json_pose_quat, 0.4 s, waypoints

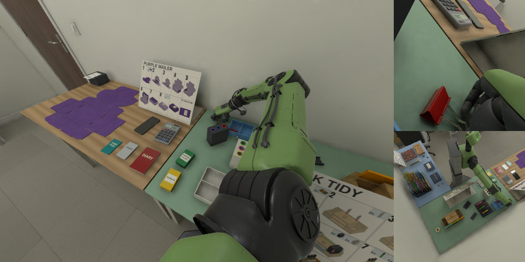R 405 -622 -3, 7 -13 -99, 84 54 0, 15, tips 17 26 106, 17 68 108, 7 43 74, -10 41 66. Base. Head -49 46. Camera 103 -61 550, 46 -52 -72, -75 -66 0
{"arm": {"position": [0.405, -0.622, -0.003], "rotation": [0.063, 0.480, 0.874, -0.037], "gripper": 0.015, "thumb": [0.017, 0.026, 0.106], "index": [0.017, 0.068, 0.108], "middle": [0.007, 0.043, 0.074], "ring": [-0.010, 0.041, 0.066]}, "base": [0.000, 0.000, 0.000], "head": [-0.851, 0.800]}

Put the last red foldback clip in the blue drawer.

{"arm": {"position": [0.405, -0.622, -0.007], "rotation": [0.062, 0.481, 0.874, -0.031], "thumb": [0.017, 0.025, 0.106], "index": [0.017, 0.067, 0.107], "middle": [0.007, 0.044, 0.074]}}
